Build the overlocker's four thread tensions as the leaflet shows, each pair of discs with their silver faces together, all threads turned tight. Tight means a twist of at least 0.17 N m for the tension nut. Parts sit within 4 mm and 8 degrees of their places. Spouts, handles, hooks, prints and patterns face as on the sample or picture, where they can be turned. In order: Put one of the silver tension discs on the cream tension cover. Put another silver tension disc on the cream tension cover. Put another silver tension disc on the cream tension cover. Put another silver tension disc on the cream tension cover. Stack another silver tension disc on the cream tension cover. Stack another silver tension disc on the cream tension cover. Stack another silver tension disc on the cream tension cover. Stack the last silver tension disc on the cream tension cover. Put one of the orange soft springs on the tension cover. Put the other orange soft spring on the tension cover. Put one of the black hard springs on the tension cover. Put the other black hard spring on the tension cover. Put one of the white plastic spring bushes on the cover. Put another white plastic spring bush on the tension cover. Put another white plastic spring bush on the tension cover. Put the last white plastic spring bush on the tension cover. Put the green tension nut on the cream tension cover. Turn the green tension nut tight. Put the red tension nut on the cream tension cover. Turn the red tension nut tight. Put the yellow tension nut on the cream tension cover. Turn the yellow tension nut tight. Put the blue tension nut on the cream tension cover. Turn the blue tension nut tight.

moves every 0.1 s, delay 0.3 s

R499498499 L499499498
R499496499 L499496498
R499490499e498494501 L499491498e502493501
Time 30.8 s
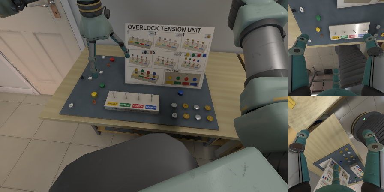C552 R628574310500600500405500468142t500418647i571541647m429541647e566529337 L467573348500600500595500532142t500582647i571459647m429459647e418521296 E482551

R500482498e499486501 L499482499e502484501
R500473498e499477501 L500473499e503476501
R500467498e499472500 L500467498e504472501
R499468498e498472500 L500468498e503472501
R499470499e498474500 L499470498e503473501
R499473499e498477501 L499473499e502476501
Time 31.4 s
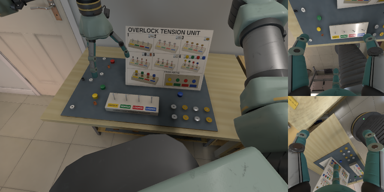C552 R629573310500600500405500468142t500418647i571541647m429541647e566528337 L466573348500600500595500532142t500582647i571459647m429459647e419521296 E482551

R499474499e498477501 L499474499e502476501
R499473498e498477501 L499474498e502476501
R499476498e499480501 L499477498e501478502
R499483498e499487502 L499483498e500484502
hold
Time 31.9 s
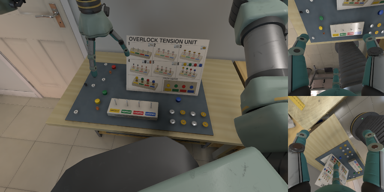C552 R628572310500600500405500468142t500418647i571541647m429541647e566526336 L467571348500600500595500532142t500582647i571459647m429459647e419519296 E482551

hold
hold
hold
hold
hold
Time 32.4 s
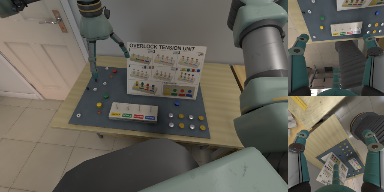C552 R628574310500600500405500468142t500418647i571541647m429541647e566529337 L466573348500600500595500532142t500582647i571459647m429459647e418522296 E482551

hold
R500497498
R501496497499500499500
R502495496498501497500
R503494495496501496500
R503492495495502495500
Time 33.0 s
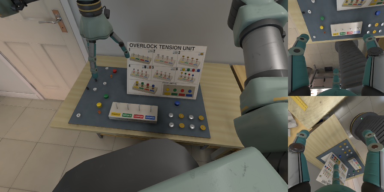C552 R628574310500600500405500468142t500418647i571541647m429541647e566528337 L466573348500600500595500532142t500582647i571459647m429459647e418521296 E482551

R504490494493502494500e496516504
R504488493492503493500e497519504
R504486493491503492500e495523505
R505485493490503491500e496522504
R504482494489503489500e494524504
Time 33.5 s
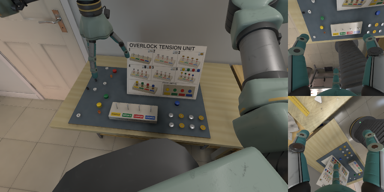C552 R630572308506600494405504470142t500418647i571541647m429541647e566532338 L466573348500600500595500532142t500582647i571459647m429459647e418521296 E482551

R504480494488503488500e494528504
R502478495487503486500e495531503
R501477497486504485500e496534502
R499475499485504484500e495536501
R496474502484504483500e494539500
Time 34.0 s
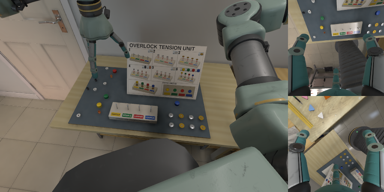C552 R633564305521595476405515473142t500418647i571541647m429541647e564544340 L466573348500600500595500532142t500582647i571459647m429459647e418521296 E482551

R493473505484503481500e495541498
R490474508483503480500e493543497
R486472512482502478500e494543495
R482474515481502477500e495547492
R478477519481501476500e497550489
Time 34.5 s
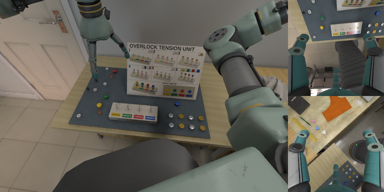C552 R633554305542578453410533473142t500418647i571541647m429541647e562561339 L466574348500600500595500532142t500582647i571459647m429459647e418522296 E482551

R473481523481500474500e498552485
R468485527481499473500e498552482 L500499498
R463491530481498472500e498552479
R458498532481496472500e499552476
R453506533481494471500e500553471
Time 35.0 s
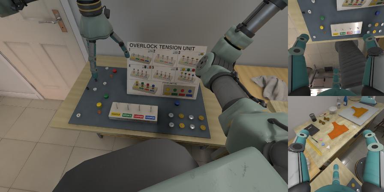C552 R624542314564541435426555462142t500418647i571541647m429541647e561582334 L467573348500600500595500532142t500582647i571459647m429459647e419521296 E482551

R449514534480492470500e501552467
R445523532480491469500e502551463
R441532529481489468500e504550458
R436540525483486465500e507547455
R432543518487481460500
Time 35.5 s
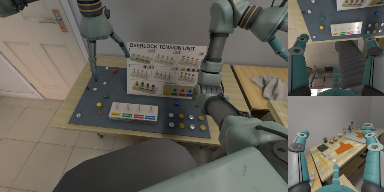C552 R605542329576489436458567438142t500418647i571541647m429541647e562606321 L467573348500600500595500532142t500582647i571459647m429459647e419521296 E482551

R429541510493476454500
R430532501502470450500e527522464
R436520494509466449500e530509476
R443510490513464451500e531499488
R450504488514463454500e533491497
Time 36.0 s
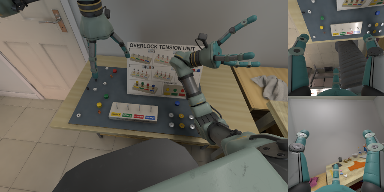C552 R576559339565433464518560422142t500418647i571541647m429541647e569624300 L467573348500600500595500532142t500582647i571459647m429459647e419521296 E482551

R455502487514462455500e533486502
R459503486512461456500e532483505
R462506485510461456500e532480506
R465511484507462456500e531479507
R468515484504462456500e530477507
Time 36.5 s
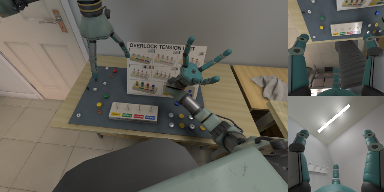C552 R551563336521406473588530463142t500418647i571541647m429541647e584621297 L467573348500600500595500532142t500582647i571459647m429459647e419521296 E482551

R471519483501463456500e529476506
R473523481498464455500e528475506
R475528478496465454500e527474506
R478532474496466453500e525473507
R480535470497467451500e522471509
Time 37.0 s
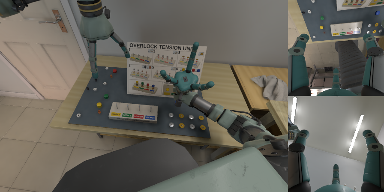C552 R536569330479408466595473516142t500418647i571541647m429541647e596613299 L467573348500600500595500532142t500582647i571459647m429459647e419521296 E482551

R481539463500468449500e519468512
R481543455506469448500e514465517
R484544450515470451500e507465522
R489541452524473459500e500467525
R495537459530477468500e495470526
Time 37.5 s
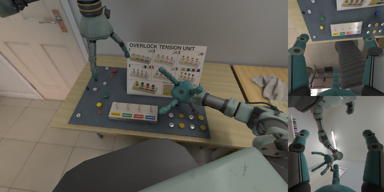C552 R525584318443437448535424555142t500418647i571541647m429541647e607601301 L467573348500600500595500532142t500582647i571459647m429459647e419521296 E482551

R500533468533479476500e493471525
R504531477534481481500e491472524
R507529486535482484500e491472522
R510528495534484486500e491472520
R512526503534486488500e492471518
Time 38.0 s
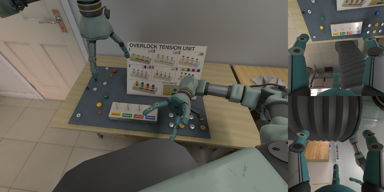C552 R521605298448497415465410525142t500418647i571541647m429541647e608586311 L467573348500600500595500532142t500582647i571459647m429459647e419521296 E482551

R513524509533487489500e493472516
R513521514532488491500e494471514
R513517518531489492500e494473512
R512513522529490493500e495474510
R511509524528491494500e496476508
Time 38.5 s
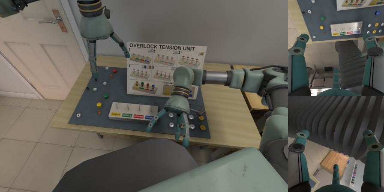C552 R527620297476555420446424464142t500418647i571541647m429541647e605571320 L467573348500600500595500532142t500582647i571459647m429459647e419521296 E482551

R510506526527492495500e496476507
R509503526525492496500e497477506
R508500525523493496500e497479505
R506497524522493497500e498479504
R504495523520494498500e499480503
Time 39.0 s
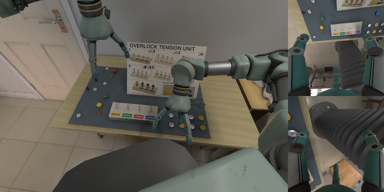C552 R533627308492585449448453429142t500418647i571541647m429541647e604560323 L467573348500600500595500532142t500582647i571459647m429459647e419521296 E482551

R503494522518494499500e499483502
R503494520516495499500e498485502
R502493518515496499500e500486501
R502493515513496499500e499487501
R501492512511496500500e500489500
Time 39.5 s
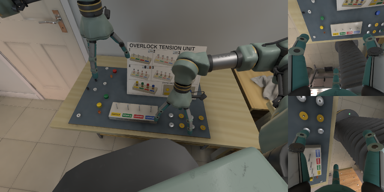C552 R535627319498597475454477414142t500418647i571541647m429541647e604554324 L467573348500600500595500532142t500582647i571459647m429459647e419521296 E482551

R500493510509497500500e498489501
R500494508508498500500
R500495507506498500500
R500496504504499500500
hold
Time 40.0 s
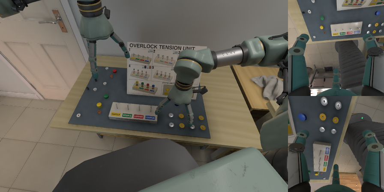C552 R536624327500600494460494409142t500418647i571541647m429541647e604548324 L467573348500600500595500532142t500582647i571459647m429459647e419521296 E482551

hold
hold
hold
hold
R499498498
R499498497
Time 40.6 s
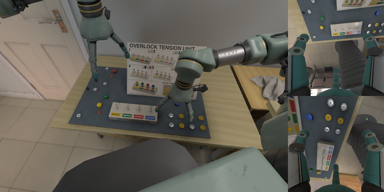C552 R536624329500600500461499408142t500418647i571541647m429541647e604547324 L467573348500600500595500532142t500582647i571459647m429459647e419522296 E482551

R498497497
hold
hold
hold
R500499499
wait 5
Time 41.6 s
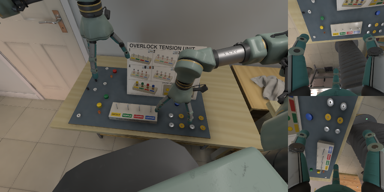C552 R536623329500600500461499408142t500418647i571541647m429541647e604546324 L467573348500600500595500532142t500582647i571459647m429459647e419521296 E482551

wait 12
R499500499t500506500i495497500m505497500 L495503498t500494500i495503500m505503500
R500501500t500512500i490494500m510494500 L489508499t500488500i489506500m511506500
R500502501t500511500i490494500m510494500 L477517500t500489500i490506500m510506500
R500502501t500509499i491495499m509495499 L468525502t500491500i491505500m509505500
R500503502t500506500i491495500m509495500 L459533502t500494500i490506500m510506500
R500504502t500505500i490495500m510495500 L454538503t500495500i490506500m510506500
R501508505t500506500i490494500m510494500 L451539503t500495500i491505500m509505500
R501512507t500507500i490494500m510494500 L451540503t500493500i490505500m510505500
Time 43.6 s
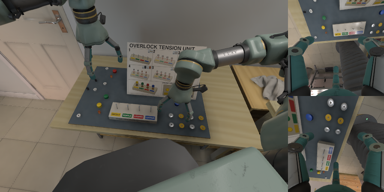C552 R536624330500600499461499408118t500432647i558533647m442533647e604547324 L459580349500600500595500532119t500568647i558466647m442466647e411527295 E482551

R502516509t500508500i490494500m510494500 L451540503t500492500i490506500m510506500
R502517510501500500500t500508500i490494499m510494499 L451540503t500492500i490506500m510506500
R502520510t500508500i490494495m510494495 L451540503t500492500i490506495m510506495
R502523511t500508500i490494491m510494491 L451541503t500491500i490506491m510506491
R502526511t500508500i489494487m511494487 L454543503t500491500i489506487m511506487
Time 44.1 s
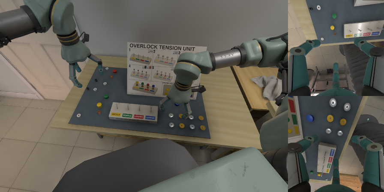C552 R537629333500600499461499408092t500441647i544526647m456526647e604549324 L440597351500600500595500532092t500559647i544474647m455474647e401536291 E482551

R503526511t500511495i490494491m510494491 L457545503501500500500t500489495i490506490m510506490
R502525509t500512492i492495495m508495495 L464546502t500488491i492505494m508505494
R502523507t500512489i497498498m503498498 L472543501t500488488i497502498m503502498
R501520504t500513490i497499499m503499499e492510504 L482534500t500487490i497502499m503502499
R501516503t500510494e493506504 L491523499i498501500m502501500
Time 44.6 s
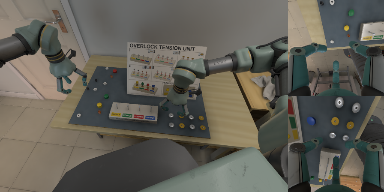C552 R538640338500600500461500408056t500455646i527516634m473516634e603555325 L419616353500600500595500532056t500545646i528484635m472484635e393548287 E482551

R500512501t500505499i497498499m503498499e492506504 L497512498t500494499i497501499m503501499
R500509500t500503501i488493493m512493493 Li488507494m512507494
Rt500496501i500499500m500499500 Lt500504501i500500501m500500501
Rt500499499i503502502m497502502 Lt500501499i503499502m497499502
R500499499t500501498 Lt500498499i506497503m494497503
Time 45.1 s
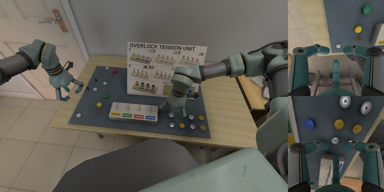C552 R539648341500600500461500408037t500473633i522513632m478513632e601558326 L411630353500600500595500532037t500527633i522487632m478487632e392556286 E482551

Lt500497499
hold
Rt500501500
hold
L500498498
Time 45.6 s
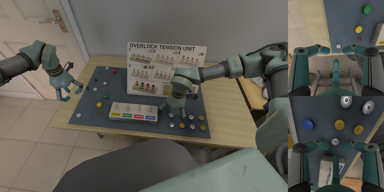C552 R539650341500600500461500408036t500473632i522513633m478513633e601560326 L411630353500600500595500532036t500526633i522487633m478487633e392557286 E482551

L500497498
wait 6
R500504499
R500510500
R500519500
R500524500t500504500i496498500m504498500
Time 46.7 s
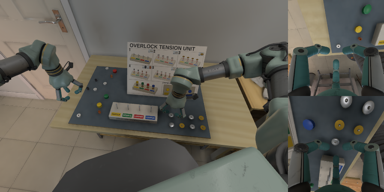C552 R539650341500600500461500408036t500474633i522513633m478513633e601560326 L411630353500600500595500532036t500526633i523487633m478487633e392556286 E482551

R500522499t500505500i496497500m504497500
R500515499i496497500m504497500
R500507499t500503500i496497500m504497500
Rt500503500i495497500m505498500
Rt500503500i495498500m505498500
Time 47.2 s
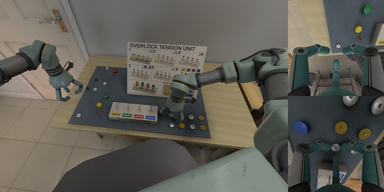C552 R539660341500600500461500408028t500478633i519511633m481511633e599565326 L411630353500600500595500532036t500526633i523487633m478487633e392556286 E482551

Rt500504500i495498500m505497500
Rt500500499i498499499m502499499
Rt500502498i495498496m504497496
Ri495497496m505497496
Rt500503498
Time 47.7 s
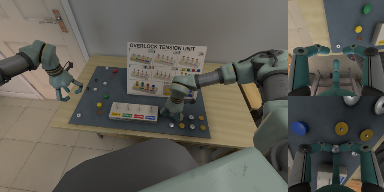C552 R539660341500600500461500408020t500481633i515509634m485509634e598566326 L411630353500600500595500532036t500526633i523487633m478487633e392556286 E482551

Rt500504498i495497497m505497497
Ri494497496m506496496
Rt500505497i493496495
hold
R500496499
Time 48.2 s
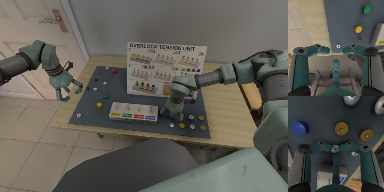C552 R539660341500600500461500408020t500480632i515508633m485509633e598566326 L411630353500600500595500532036t500526633i523487633m478487633e392556286 E482551

R500492499
R499486499
R498481499500499499500
R493471499500498499500
R485462500500496500500
R470457502500495500500e481477514
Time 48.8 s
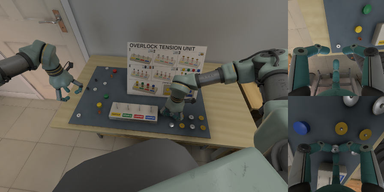C552 R539658341500600500461500408020t500480632i515508632m485509633e599565326 L411630353500600500595500532036t500526633i523487633m478487633e392556286 E482551

R456459503500494500500e464478521
R444469504500493500500
R437478504500493500500
R434488504500493500500
R433493504500493500500
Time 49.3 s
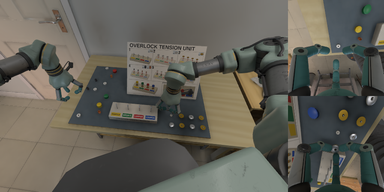C552 R528642342500600500467500406020t500480632i515508632m485509633e589555332 L411630353500600500595500532036t500526633i523487633m478487633e392556286 E482551

R432497504500493500500i493497496m506495495
R433498504500493500500
R433499504501493500500
R434500505501492501500
R437502504501493501500
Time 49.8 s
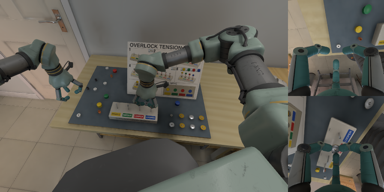C552 R502637344500600500477500403020t500480632i515508632m485509632e568554339 L411630353500600500595500532036t500526633i523487633m478487633e392556286 E482551

R444503504500494501500
R458504502500496500500
R473505502501497500500
R488503500
R496501500
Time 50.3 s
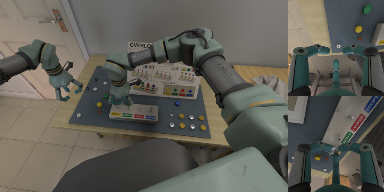C552 R473638347500600500487500401020t500480632i515508632m485509632e540557339 L411630353500600500595500532036t500526633i523487633m478487633e392556286 E482551

R500499499500500501500
hold
hold
hold
hold
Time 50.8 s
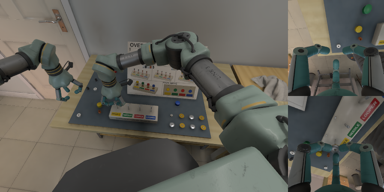C552 R466640347500600500490500401020t500480632i515508632m485509632e532559338 L411630353500600500595500532036t500526633i523487633m478487633e392556286 E482551

R503499500
hold
hold
hold
R501498499m506494495
hold
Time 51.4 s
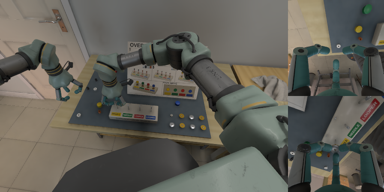C552 R466640348500600500490500401020t500480632i515508632m485509632e533559338 L411630353500600500595500532036t500526633i523487633m478487633e392556286 E482551

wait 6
L502498498
hold
hold
hold
R501500499
R501501499
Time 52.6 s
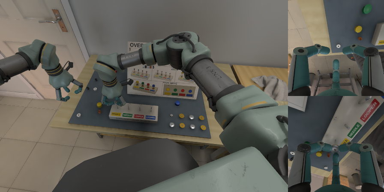C552 R466640348500600500490500401020t500480632i515508632m485508632e533559338 L412630353500600500595500532036t500526633i523487633m478487633e392556286 E482551

R501503499
R501504499
R501505499
R501506499
R501510499
R502515499
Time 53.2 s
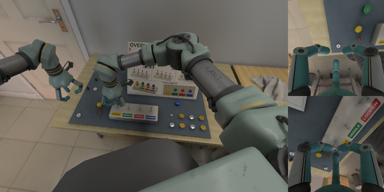C552 R466641348500600500490500401020t500480632i515508632m485508632e533560338 L412629353500600500595500532036t500526633i523487633m478487633e392556286 E482551

R502521499i494497497m505493496
R501523499t500504498i495498498m504495497
R501521499t500501499i499499499m502499499
R501514499t500499500i501500500m500502500
Rt500497500i502501500m499503500
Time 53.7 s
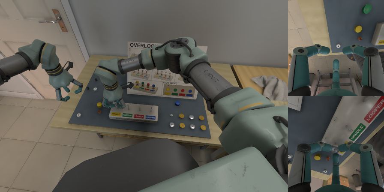C552 R466648348500600500490500401020t500480632i515508632m484507632e532565337 L412629353500600500595500532036t500526633i523487633m478487633e392556286 E482551

Rt500496500i503502500m497503500
R501499499t500495501i504503500m496503500
Rt500493501i506504500m494504500
Rt500493501
Rt500493501
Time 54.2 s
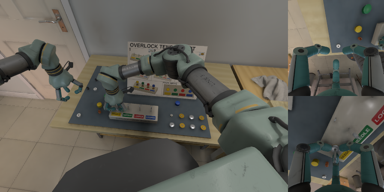C552 R466653348500600500490500401025t500478632i517509633m483510632e531568336 L412629353500600500595500532036t500526633i523487633m478487633e392556286 E482551

R501498500
R501492500i501501500
R501484500t500497502
R501473499t500500501
R505466498t500504500
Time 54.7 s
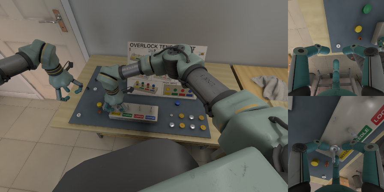C552 R466653348500600501490501401037t500472632i522512633m478513632e531568337 L412629353500600500595500532036t500526633i523487633m478487633e392556286 E482551

R517465494500501500500
R533471490500503500500
R549480485500504500500
R559488483500505500500
R564494481499506500500
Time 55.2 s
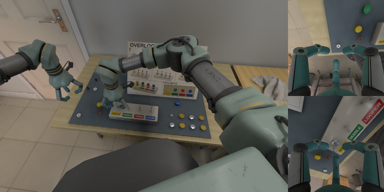C552 R469641347500600501489501401037t500473633i523513633m477513632e538558339 L412630353500600500595500532036t500526633i523487633m478487633e392556286 E482551

R565496480499506500500e561495498
R565498480499506500500e561495494
R565499480500506499500e559495491 Le504505503
R565501480500507499500e559498487
R564503480500507499500e560501483
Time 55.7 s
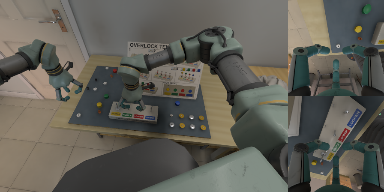C552 R495637339500600500481500402036t500474633i523513633m477513632e565555339 L412630353500600500595500532036t500526633i523487633m478487633e392556286 E482551

R563505480499506500500e558501479
R561510481499506500500e556506475
R554520483500506500500e548509476
R544526486500505499500e536515479
R528526491500503499500e520515487
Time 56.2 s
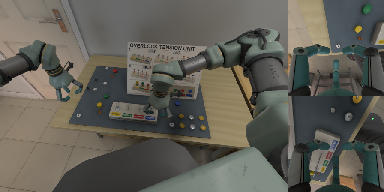C552 R523639331500600500471500404036t500474633i523513633m477513632e592555331 L411630353500600500595500532036t500526633i523487633m478487633e392557286 E482551

R514520495500502499500e508512494
R504511498
L499499499
hold
hold
